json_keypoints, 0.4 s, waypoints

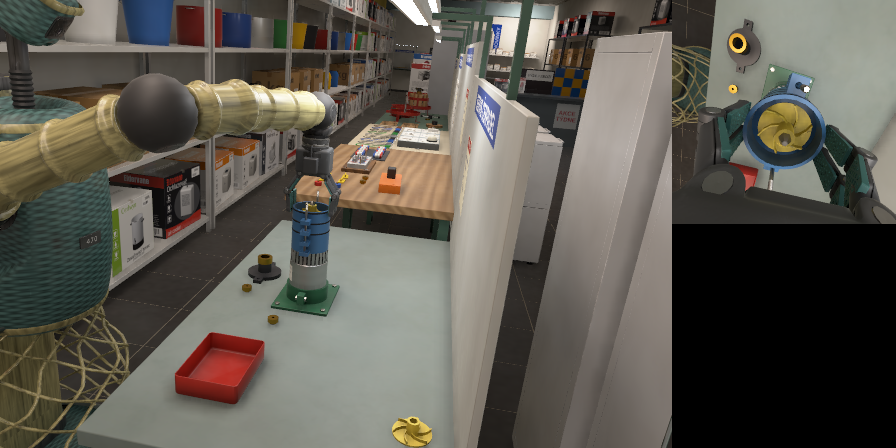R 615 276 982, 0 0 -100, 99 14 0, 89. Base. Camera 1057 -873 1359, -30 90 -32, 94 33 7
{"arm": {"points": [615.5, 276.6, 1102.5, 561.5, 268.5, 982.4, 669.5, 284.3, 982.5]}, "base": [0.0, 0.0, 0.000]}

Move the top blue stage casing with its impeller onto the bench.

{"arm": {"points": [624.5, 275.4, 1172.8, 577.5, 268.3, 1052.8, 671.6, 281.9, 1052.8]}}
